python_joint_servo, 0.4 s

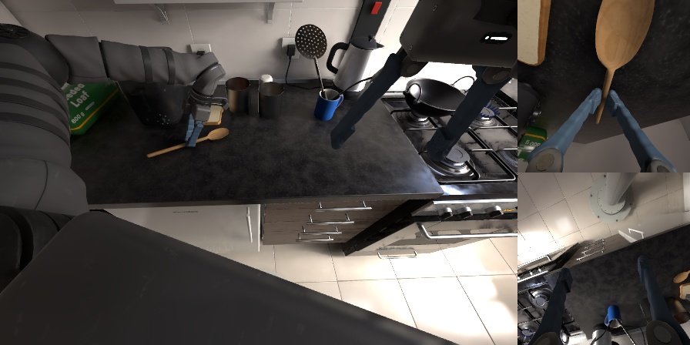R joints 115 32 -72 119 -104 133 -143, 327 -94 1218, 0 0 -100, -16 99 0, 124. L joints 104 51 -120 97 -127 121 -47, 461 408 933, -32 34 -88, -73 -68 0, 9. Camera 89 23 1416, 54 18 -82, 32 -95 0
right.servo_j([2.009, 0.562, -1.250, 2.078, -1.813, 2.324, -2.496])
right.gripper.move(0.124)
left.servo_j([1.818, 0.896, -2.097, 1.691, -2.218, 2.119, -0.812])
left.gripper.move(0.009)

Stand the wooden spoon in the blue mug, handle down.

left.servo_j([1.932, 0.894, -1.985, 1.745, -2.145, 2.200, -0.709])
left.gripper.move(0.000)
